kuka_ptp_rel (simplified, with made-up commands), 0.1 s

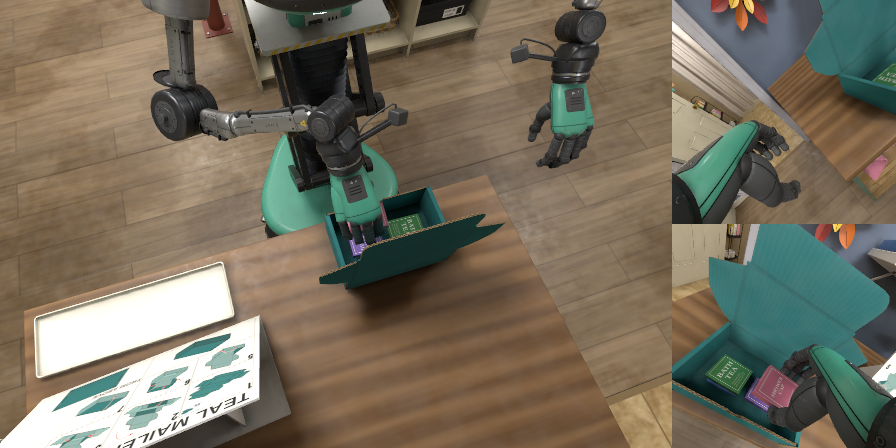R joints 27 24 -41 119 12 -90 52, 454 -48 919, -1 13 -99, 100 -2 -1, 45, tips 15 15 124, 21 76 125, 4 74 125, -13 73 122, -27 72 109. L joints -17 122 -15 126 21 -16 95, 424 330 931, 7 -2 -100, -98 17 -8, 46, tips 15 -16 124, 21 -77 126, 4 -78 125, -12 -78 121, -27 -80 109. Torso joints 305. Base. Camera 700 -198 1598, -35 12 -93, 32 95 1

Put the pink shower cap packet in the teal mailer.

R: PTP_REL {A1 -0.12, A2 -0.12, A3 -0.14, A4 -1.98, A5 -0.22, A6 1.95, A7 -0.32}
R: GRIP(30.6)
L: PTP_REL {A1 -0.06, A2 0.01, A3 0.05, A4 -0.03, A5 0.02, A6 0.01, A7 0.00}
L: GRIP(46.2)
